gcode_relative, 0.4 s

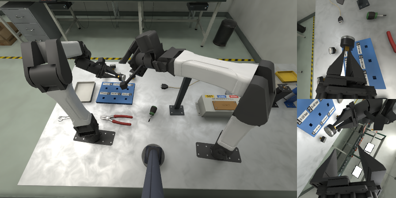R 330 166 227, 58 65 -49, -5 63 78, 64. L 350 230 133, 14 -77 -62, -88 19 -44, 10. Camera -91 9 632, 54 7 -84, 13 -99 0

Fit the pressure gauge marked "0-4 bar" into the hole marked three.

T1 G91 G1 X-50.8 Y18.9 Z-30.1 A10.3 B7.2 C-4.8 S64.0
T2 G91 G1 X-28.3 Y1.2 Z6.8 A-8.3 B11.1 C7.5 S6.4
